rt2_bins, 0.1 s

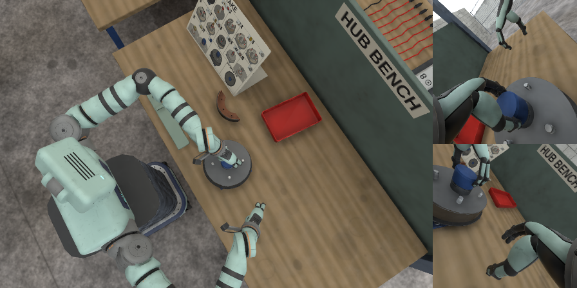R 487 -342 152, 0 0 -100, 94 35 0, 57, tips 13 4 104, 20 73 105, 6 74 106. L 510 -123 145, -1 0 -100, -58 82 1, 50, tips 13 -8 105, 20 -71 105, 5 -71 105. Base. Camera 402 -223 1235, 10 16 -98, 86 -51 0

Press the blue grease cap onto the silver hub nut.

0 128 128 128 128 128 128 76 128 128 128 128 128 128 128 128 128 127 128 126 128 128 128 144 128 128 128 128 128 128 128 128 128 128 128 128
